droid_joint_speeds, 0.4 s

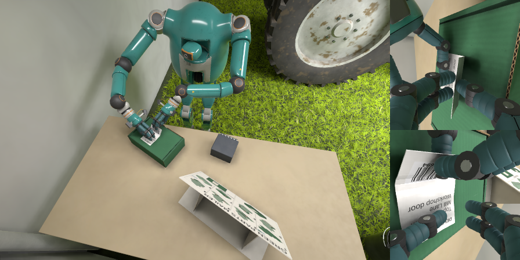R joints 54 43 -34 69 92 -58 -52, 626 -159 109, 35 66 -66, 26 61 75, 23, tips 0 -19 144, 12 21 146, -12 21 147. L joints 66 19 -63 87 20 -53 60, 560 -140 117, 65 -50 -57, -55 21 -81, 1, tips 0 10 145, 12 -7 145, -12 -9 146. Torso joints 483. Base. Camera 1067 164 898, -55 -10 -83, -17 99 0

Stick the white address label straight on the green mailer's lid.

[0.00, 0.01, 0.00, 0.02, -0.01, 0.00, 0.02, 0.72, 0.000, -0.007, 0.002, 0.000, 0.000, 0.000, 0.000, 0.000, 0.000, 0.39, -0.15, 0.08, -0.52, 1.10, -0.39, -0.49, 0.84, 0.000, 0.020, 0.001, 0.000, -0.012, 0.002, 0.000, -0.007, 0.000, 0.000, 0.000, 0.000, 0.000]
